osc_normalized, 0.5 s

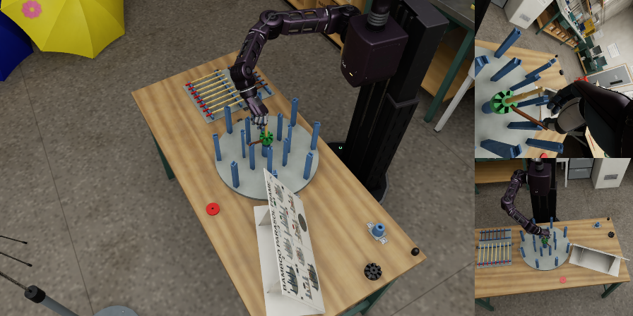R 528 106 232, 24 16 -96, -57 82 -1, 15, tips 13 25 105, 20 53 106, 5 53 106, -8 34 55, -18 33 50. Base. Camera 798 999 1310, -12 -58 -81, -96 28 -6

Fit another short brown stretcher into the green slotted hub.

[-0.207, -0.626, 0.046, 0.057, -0.083, -0.160, 0.61, 0.000, 0.000, 0.000, 0.000, 0.000, 0.000, 0.000, 0.000, 0.000, 0.000, 0.000, 0.000, 0.000, 0.000, 0.000, 0.000, 0.000, 0.000]
